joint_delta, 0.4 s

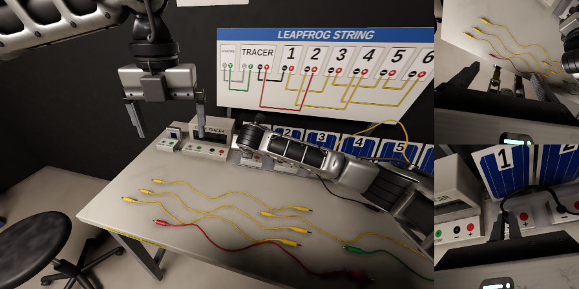R joints 67 26 -75 95 26 -87 79, 585 -122 76, 68 -18 -71, -26 -97 0, 10. L joints 113 30 -85 100 -67 103 -107, 393 93 276, 0 0 -100, 0 -100 0, 110. Torso joints 433. Base. Head 0 37. Camera 127 0 440, 80 0 -60, 0 -100 0

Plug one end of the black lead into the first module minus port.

R498501492500493507508490 B500500500
